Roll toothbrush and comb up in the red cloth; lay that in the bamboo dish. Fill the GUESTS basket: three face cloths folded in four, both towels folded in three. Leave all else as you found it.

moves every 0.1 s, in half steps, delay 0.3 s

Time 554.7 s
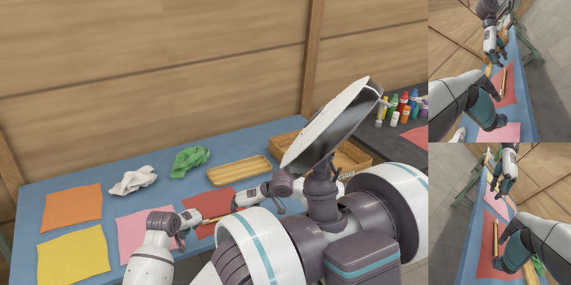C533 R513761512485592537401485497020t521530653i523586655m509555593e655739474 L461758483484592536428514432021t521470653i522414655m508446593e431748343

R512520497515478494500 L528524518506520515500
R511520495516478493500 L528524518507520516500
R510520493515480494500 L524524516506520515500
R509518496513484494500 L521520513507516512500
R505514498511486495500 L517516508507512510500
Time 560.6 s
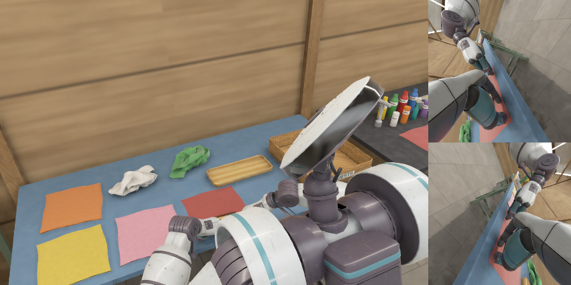C533 R518773511475582552408497461003t521543651i524577653m509555581e665730476 L476774494478581554408501461012t521465653i523419655m508446593e433752352

R496508500i500497500 L503508501t500496500i501509499
Rt501503500i500497500 L503508503t500496500i502509499
R498510501 Lt500496500i502510499
Rt500503500i500498500 Lt499496500i501509499
Ri500497500 L497508499t499495500i501508499
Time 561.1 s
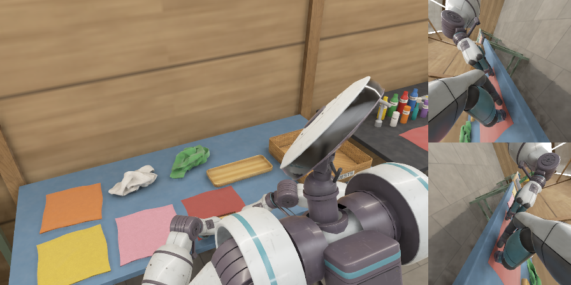C533 R517773511475582552408496461000t521545652i524574653m509556579e664731476 L478774495478581554408502461003t522459653i524425656m508446593e434752353

Rt500503499 Lt500495500
R503508501i500497499 Lt500495500
Rt500502499i500497499 Lt500495500i501507498
Rt500501500 Lt500495500i501507498
R498500501500500500500 L498502501500500500500t500494500i501507498
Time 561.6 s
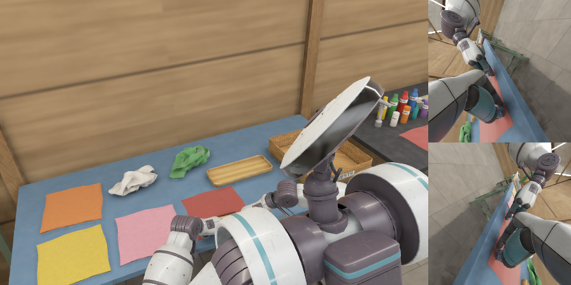C533 R516772511475582552408496461000t522549651i524572654m509556578e664731476 L478774495478581554408502461000t521452653i524431656m508446593e434752353

Lt500496498m500500499
Ri500498500 Lt501495498i501507498m500500496
L500502500
Rt500501500i500499500 Lt501497499i501504499m500500497
Ri500498500 Lt501495498i501506498
